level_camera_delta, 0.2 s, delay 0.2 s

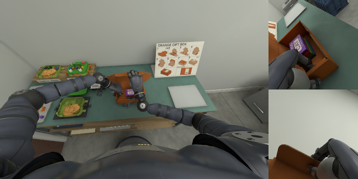R -33 435 416, -34 23 91, -3 -97 24, 0, tips 15 39 124, 20 53 125, 4 52 124, -13 51 123, -28 52 110. L -135 628 367, -7 100 1, -100 -6 -2, 5, tips 16 -33 124, 24 -53 126, 5 -52 124, -10 -44 56, -22 -41 50. Base. Head -6 56. Camera 670, 0 83 56, 100 0 0

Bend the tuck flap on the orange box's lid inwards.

R500529499529500504500t500511496i500495499m500496498r502494497l502496499 L500499501500500500495t500486495i498507497m500506497r500500500l500500500 B500500500
